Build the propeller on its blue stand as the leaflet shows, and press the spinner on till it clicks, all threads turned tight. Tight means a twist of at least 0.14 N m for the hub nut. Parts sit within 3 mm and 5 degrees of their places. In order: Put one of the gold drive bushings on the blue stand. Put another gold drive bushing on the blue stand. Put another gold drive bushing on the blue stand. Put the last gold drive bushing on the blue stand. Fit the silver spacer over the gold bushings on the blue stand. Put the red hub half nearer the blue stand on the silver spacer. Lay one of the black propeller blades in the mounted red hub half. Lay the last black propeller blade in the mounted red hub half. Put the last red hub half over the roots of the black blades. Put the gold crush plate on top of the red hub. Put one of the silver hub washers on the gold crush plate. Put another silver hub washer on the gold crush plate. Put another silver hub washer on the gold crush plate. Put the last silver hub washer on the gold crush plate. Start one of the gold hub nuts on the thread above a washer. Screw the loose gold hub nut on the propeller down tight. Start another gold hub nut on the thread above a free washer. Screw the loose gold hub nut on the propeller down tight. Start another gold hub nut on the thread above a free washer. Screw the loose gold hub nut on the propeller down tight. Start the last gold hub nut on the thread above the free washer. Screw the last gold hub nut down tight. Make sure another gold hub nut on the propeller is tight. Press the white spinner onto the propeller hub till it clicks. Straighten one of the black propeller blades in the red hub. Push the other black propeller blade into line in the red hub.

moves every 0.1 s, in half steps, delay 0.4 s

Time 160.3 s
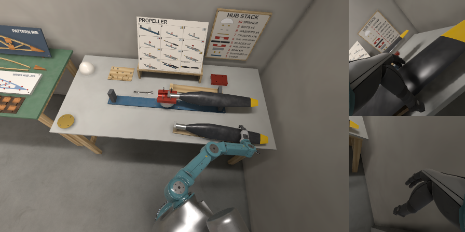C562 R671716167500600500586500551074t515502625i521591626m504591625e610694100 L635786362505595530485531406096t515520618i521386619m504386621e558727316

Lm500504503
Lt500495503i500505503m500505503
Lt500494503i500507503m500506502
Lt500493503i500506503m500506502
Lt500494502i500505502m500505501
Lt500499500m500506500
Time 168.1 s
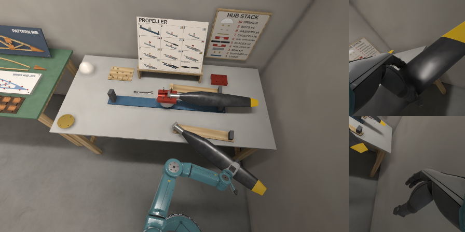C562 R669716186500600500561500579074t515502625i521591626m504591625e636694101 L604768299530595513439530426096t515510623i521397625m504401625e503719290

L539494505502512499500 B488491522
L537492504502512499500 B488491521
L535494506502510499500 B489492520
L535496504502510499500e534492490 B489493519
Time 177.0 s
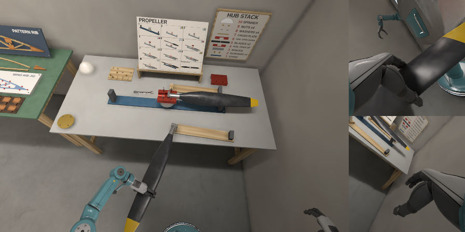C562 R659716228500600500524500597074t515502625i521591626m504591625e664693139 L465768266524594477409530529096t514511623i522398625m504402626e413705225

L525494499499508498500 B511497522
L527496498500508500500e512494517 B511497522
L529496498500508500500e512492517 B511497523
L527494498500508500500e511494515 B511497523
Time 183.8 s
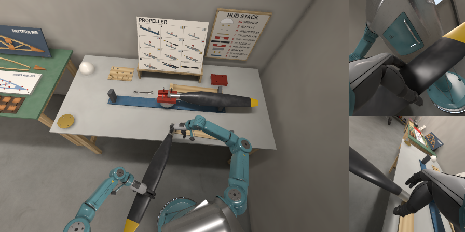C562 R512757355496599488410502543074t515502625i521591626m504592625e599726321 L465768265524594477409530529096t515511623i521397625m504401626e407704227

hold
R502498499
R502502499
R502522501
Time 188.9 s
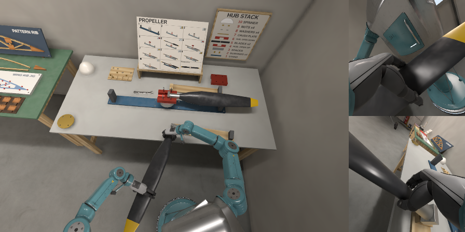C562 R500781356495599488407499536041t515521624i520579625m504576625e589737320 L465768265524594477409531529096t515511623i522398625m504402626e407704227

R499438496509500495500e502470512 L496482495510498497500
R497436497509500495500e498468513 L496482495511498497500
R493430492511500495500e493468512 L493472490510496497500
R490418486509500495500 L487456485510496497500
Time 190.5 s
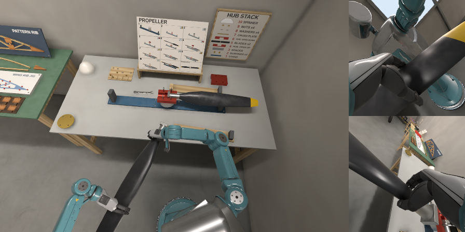C562 R479737337500600501411500545042t515521624i521579625m504576625e569719328 L435738249528595487414531541096t515511623i522398625m504402626e399693200

hold
R501496498
B501501499
B503504496
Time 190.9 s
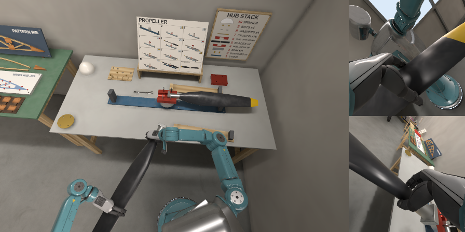C562 R477737336500600501411500546042t515521624i521579625m504576625e565718327 L432738248528595486415531542096t515511623i522398625m504402626e398693199

B506508493
B510512489
B513516484
B516520480
B519524477
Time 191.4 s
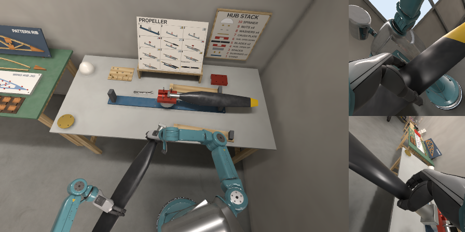C562 R477737336500600501411500546042t515521624i521579625m504576625e565718327 L431738248527595486415531542096t515511623i522398625m504402626e398693200

B522527474
B525530470
B528534467
B531537464
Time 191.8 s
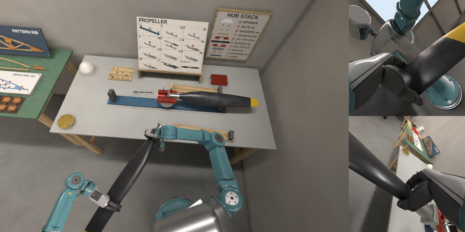C562 R475737339500600501413500550042t515521624i521579625m504576625e562718327 L425738254527595484417531546096t515511623i522398625m504402626e389693207

B534540461
B536542458
B538544455
B540547453
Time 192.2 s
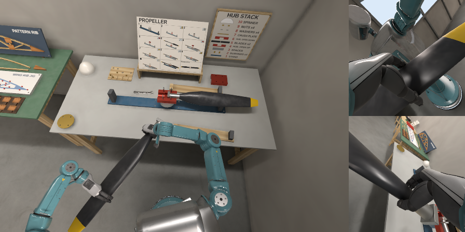C562 R470737347500600501418500558042t515521624i521579625m504576625e556718326 L413738266525595482421531554096t515511623i522398625m504402626e372693223

B541549452
B543550450
B545552448
B546553447
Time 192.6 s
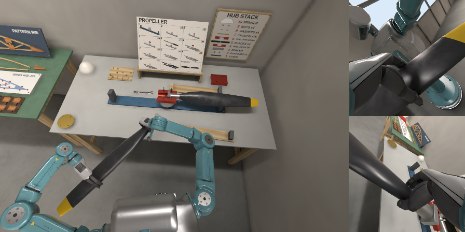C562 R464737358500600501427500568042t515521624i521579625m504576625e547718326 L397738285523595479429531563096t515511623i522398625m504402626e352693247

B546554446
B547554446
B547555445
B547555445
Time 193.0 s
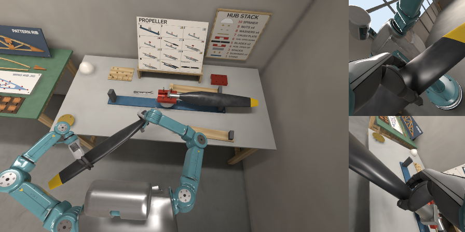C562 R460737369500600501436500577042t515521624i521579625m504576625e537718327 L384738307520595476438531572096t515511623i522398625m504402626e331693280

B547555446
B547554446
B546553447
B545552448
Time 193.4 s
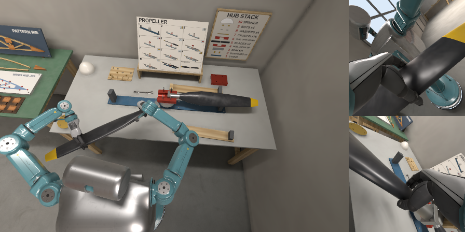C562 R457737387500600500452500588042t515521624i521579625m504576625e526718331 L370738340515595473453531583096t515511623i522398625m504402626e315693319

B544551449
Rt502534488m500486496 B542549451
B541547453
B539545455
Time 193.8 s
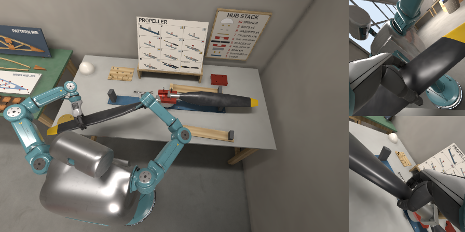C562 R457737403501600500468500595042t515521624i521579625m504576625e515718336 L363738371510595470468531589096t515511623i522398625m504402626e306693360

B536543457
B534541460
B532538463
B529535466
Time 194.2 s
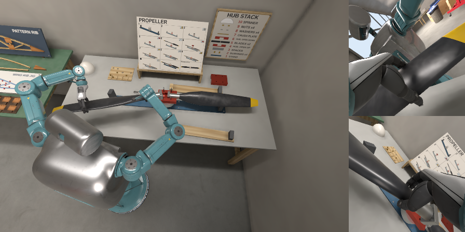C562 R460737418501600500482500598042t515521624i520579625m504576625e507718342 L362738401505595469482531593096t515511623i522398625m504402626e304693398

B526532469
B523528472
B520524475
B517521479
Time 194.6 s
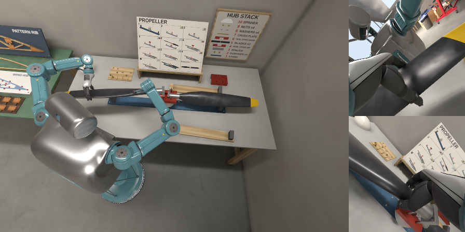C562 R463737429501600500495500600041t515521624i520579625m504576625e501718348 L365738425501595469494531595096t515511623i522398625m504402626e306693429

B514517483
B510513488
B507510491
B504506495
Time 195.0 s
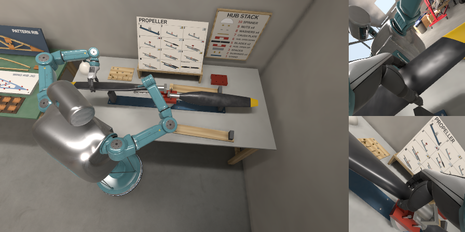C562 R467737437501600500504500600041t515521624i520579625m504576625e497718353 L368738441499595469502531595096t515511623i522398625m504402626e310693451

hold
hold
hold
hold
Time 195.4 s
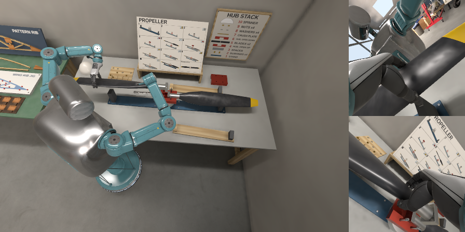C562 R469737440501600500508500600041t515521624i520579625m504576625e495718355 L370738448497595469506531595096t515511623i522398625m504402626e313693461

hold
R497512503 L496512501500498500500
R493530506 L493528504
R492542509 L492540507502496501500
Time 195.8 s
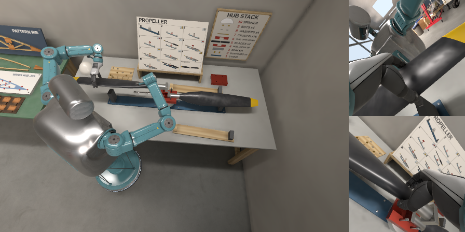C562 R469737440501600500508500600042t515521624i520579625m504576625e495718355 L371738449497595469506531595096t515511623i522398625m504402626e313693461

R492540509500498500500 L492542507
R495540504 L494540502
R498538499 L498538501
R499538498 L500538500
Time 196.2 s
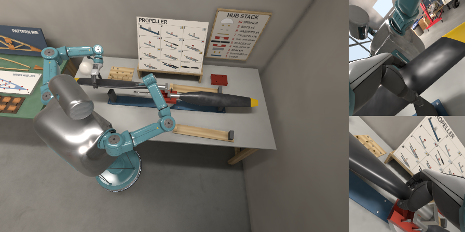C562 R469740441501600500508500600041t515521624i520579625m504576625e495720355 L370740449497595468507532595096t515511623i522398625m504402626e313694462

R499538498 L500538500
R499532498 L500532500
R499524498 L500524500
R499516498 L500520500
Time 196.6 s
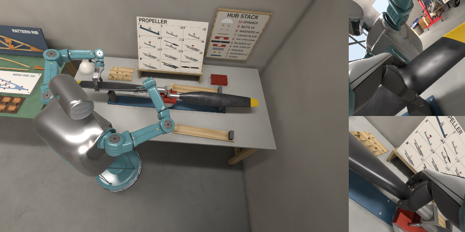C562 R467751442501600500508500600041t515521624i520579625m504576625e494725355 L369751450497595469506531595096t515511623i522398625m504402626e313698462

R499514498 L500516500
hold
L500498500
hold
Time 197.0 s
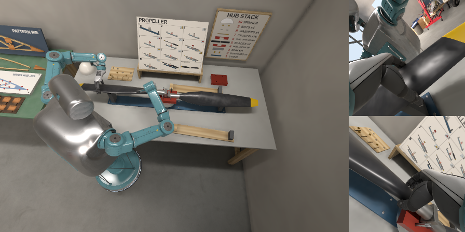C562 R467758442500600500508500600041t515521624i520579625m504576625e493730353 L369758450497595469506531595096t515511623i522398625m504402626e314701463

Lt505458502i498527503m499514499
hold
Rt501534488i501476494
R499496498
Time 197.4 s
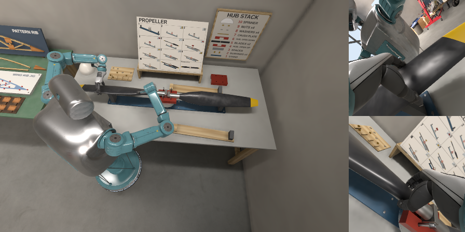C562 R467761442501600500508500600041t515521624i520579625m504576625e493731352 L369761450497595469506531595096t515511623i522398625m504402626e314702463

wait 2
R498504499 L498504501
R496510499 L496510501
R496512499 L496512501
R496508499 L496510501
R495508497 L496510499
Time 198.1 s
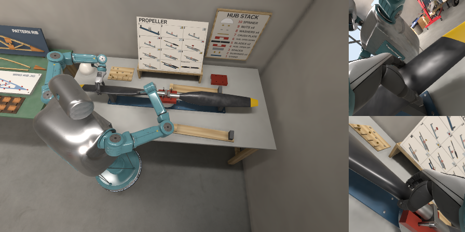C562 R468761442501600500508500600041t515521624i522579625m504576625e493731352 L369761450497595469506531595095t515511623i521398625m504402626e314702463

R496506499 L498508499
L498502501
hold
hold
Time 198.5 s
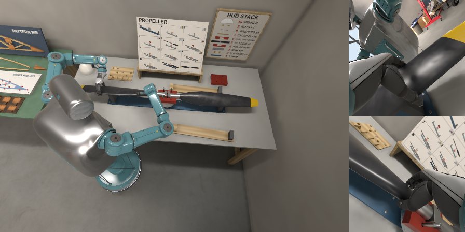C562 R467764442501600500508500600041t515521624i522579625m504576625e492732352 L368764450497595469506531595095t515511623i521398625m503402626e314704463

hold
R498502499500498500500t501518496i500488498m500493498 L498500499500500500500t502479504i499513503m500507501
Rt501500500i500499500m500499500 Lt501500500i500501500m500501500
Rt500499500i500501500m500501500 Lt500501500i500499500m500499500
Rt500499500i500501500m500502500 Li500499500m500498500
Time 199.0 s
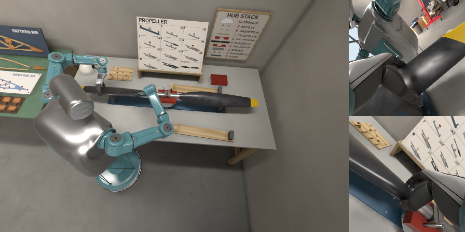C562 R467765442501600500508500600041t515521624i522579625m504576625e492733352 L368765450497595469506531595095t514511623i521398625m503402626e314704463

Rt500499500i500502500m500502500 Lt501500500i500498499m500498500
Rt500498500i500502500m500503500 Lt501500500i500498499m500497500
Rt500489500i500508500m500508500 Lt501505497i501491495m501489497
R499500498t500485500i500514500m500512500 Lt501511494i501484491m501485494
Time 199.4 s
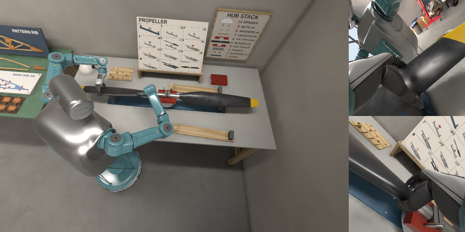C562 R467765442501600501508499600046t515518624i522581625m504577625e492733352 L368766450497595469506531595096t514514622i521397625m503401626e314704463

Rt500489500i500510500m500508500 Li501482489
Ri500503500 Lt500504497i500492494
Ri500497500 Lt501499500i500500499
Ri500495500 Lt500498501i500504503
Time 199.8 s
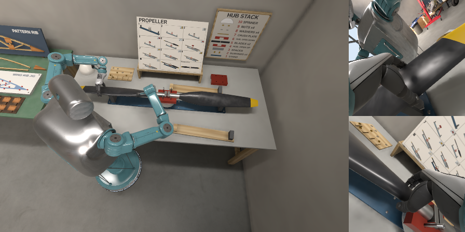C562 R467766442501600500507500600058t515512624i522587625m504583625e492733352 L368765450497595469506531595096t515517621i521394624m504393624e314704463

Lt500498501i500503502
hold
hold
hold
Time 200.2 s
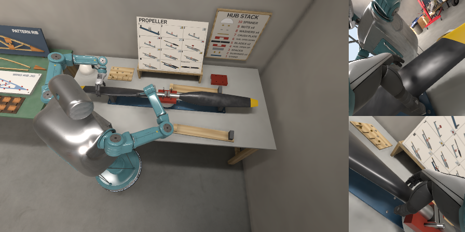C562 R467766442501600500507500600072t515504624i522593625m504589625e492733352 L368765450497595469506531595096t515524617i521382616m504384620e314704463

hold
hold
L502500499
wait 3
L499476498e498482499
L499452498
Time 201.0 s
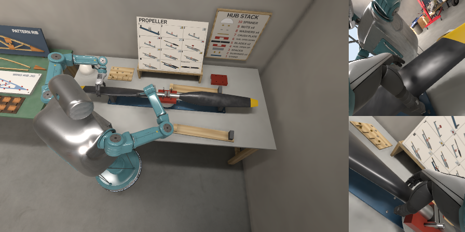C562 R467766442501600500507500600070t515504624i522589625m504589625e492733352 L368766450497595469506531595096t515522618i521385618m504384620e314704463

R500500500 L500432500
L500422500
L500414500
L500408500
L500402500
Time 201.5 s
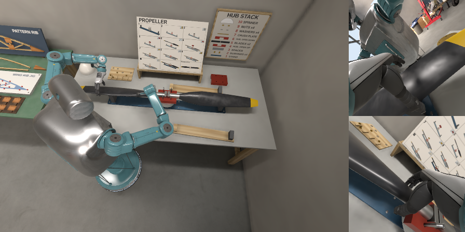C562 R467765442501600500507500600070t515504624i522589625m504589625e492733352 L368760450497595469506531595096t515522618i521385618m504384620e314701463

L500400500
L500418500e502466493
L500442500e505470494
L500470500e503484497
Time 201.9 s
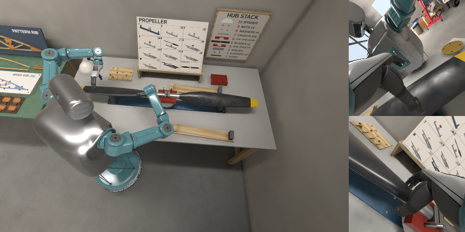C562 R467766442501600500507500600070t515504624i522589625m504589625e492733352 L368745450497595470506530595096t515522618i521385618m504384620e311695461

Le502496499
hold
hold
hold
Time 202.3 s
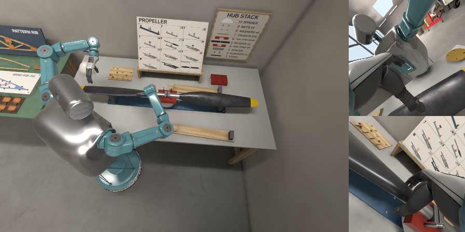C562 R467766442501600500507500600070t515504624i522589625m504589625e492733352 L368724450497595470506530595096t515522618i521385618m504384620e311688460

L508500498499498496500
L522494491497492489500
L545486482491486476500
L565476474487478464500
L582462473482470455500
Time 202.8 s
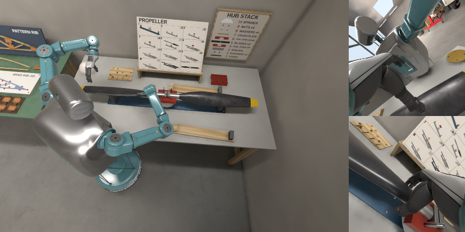C562 R467766442501600500507500600070t515504624i522589625m504589625e492733352 L368723450497595469506531595096t515522618i521385618m504384620e311687460

L593444476479464450500e489504497
L598428485476458447500e489502497
L595414496476454447500e482504495
L586408508473452452500
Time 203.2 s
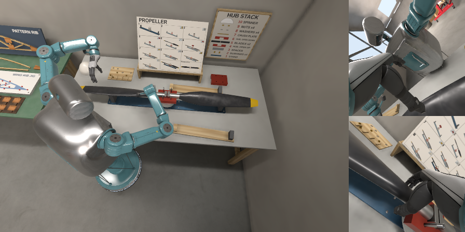C562 R467766442501600500507500600070t515504624i522589625m504589625e492733352 L380719445520591464501537593096t515522618i521385618m504384620e310689460

L573408520473452458500
L557418529475454466500
L541432533477460473500
L528448531482468480500
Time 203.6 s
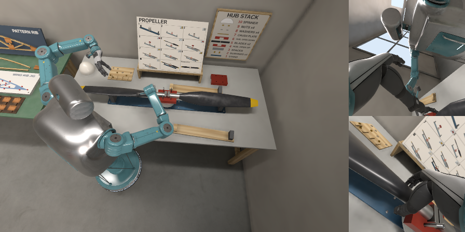C562 R467765442501600500507500600070t515504624i522589625m504589625e492733352 L402702443562569463490554584096t515522618i521385618m504384620e308689459

L517466522488478487500e493500496
L508484512
L501494504499496496500
hold
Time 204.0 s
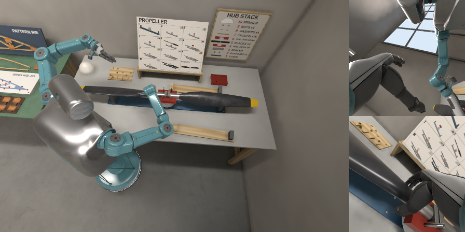C562 R467766442501600500507500600070t515504624i522589625m504589625e492733352 L414687448583549474481569570096t515522618i521385618m504384620e305692459

L500500500
hold
L500498500
L504492505498496499500
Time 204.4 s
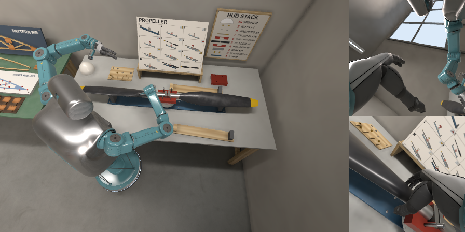C562 R467766442501600500507500600070t515504624i522589625m504589625e492733352 L416682452588542480479574564096t515522618i521385618m504384620e304691459

L509480516492486494500
L513468529485476492500
Re502500499 L516460545478466490500e488496495
L515456558474458491500e488494493
L510462568471454494500e488496493
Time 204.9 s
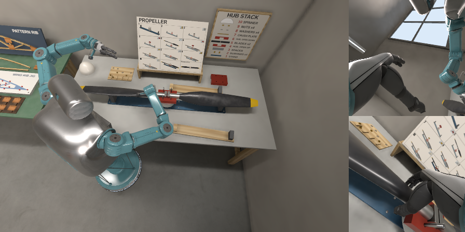C562 R467766442501600500507500600070t515504624i522589625m504589625e492733352 L417681452589541481478575563096t515522618i521385618m504384620e304692459

L502472575468450497500e481500491
L494488577468448504500
L488506572467452510500
L483516562468458512500
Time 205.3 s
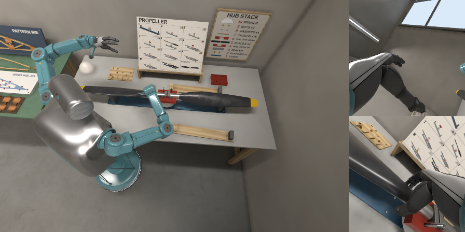C562 R467766442501600500507500600070t515504624i522589625m504589625e492733352 L420672464594534501469586541096t515522618i521385618m504384620e302691458

L480524550471464515500e488504495
L479526535477472515500e491506497
L484526524485482513500
L491514511492488507500
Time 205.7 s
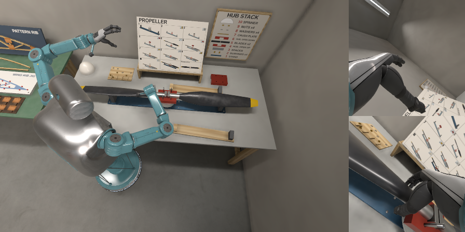C562 R467766442501600500507500600070t515504624i522589625m504589625e492733352 L419671481588541525457590506096t515522618i521385618m504384620e299691456

L497506503
hold
hold
L500498500
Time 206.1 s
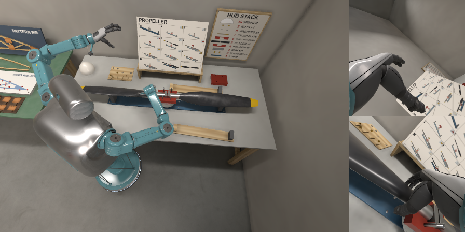C562 R467765442501600500507500600070t515504624i522589625m504589625e492733352 L415676488578553533449585484096t515522618i521385618m504384620e297691455

hold
L499502502496498501500
L494510508493494504500
L485522513488488510500e498502499
L477536515482482518500e493506498
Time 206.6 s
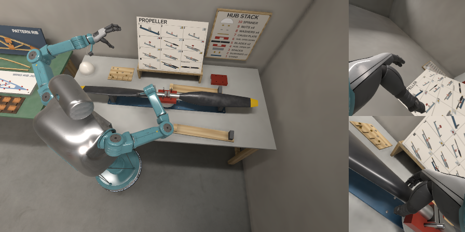C562 R467766442501600500507500600070t515504624i522589625m504589625e492733352 L414677488577554534449584482096t515522618i521385618m504384620e296691455

L468550512474478525500e493508498
L458562506469478530500e491510497
L447572497468480539500e488508495
L438578483467482543500e488508495
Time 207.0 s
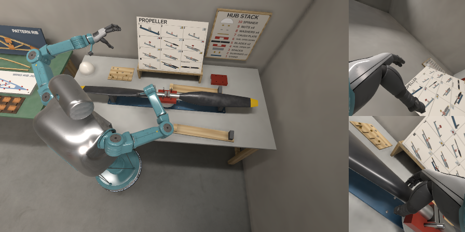C562 R467766442501600500507500600070t515504624i522589625m504589625e492733352 L413678489575557534448582478096t515522618i521385618m504384620e296692455

L431580466466486548500e490506495
L428574457467492550500e490504495
L429564451471496549500e493506498
L431552452475500543500e493506496
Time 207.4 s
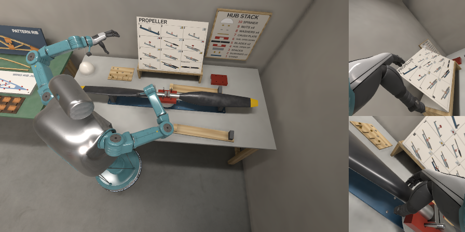C562 R467766442501600500507500600070t515504624i522589625m504589625e492733352 L403693491553579530437561451096t515522618i521385618m504384620e294694454

L441538457479502535500e495504497
L457526469485502527500
L476514482493502517500
hold
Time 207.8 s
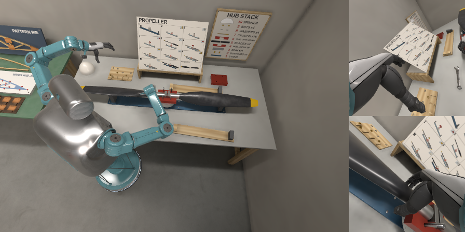C562 R467766442501600500507500600070t515504624i522589625m504589625e492733352 L387709482520597512426523436096t515522618i521385618m504384620e291695453

L498500499
hold
hold
R500478500
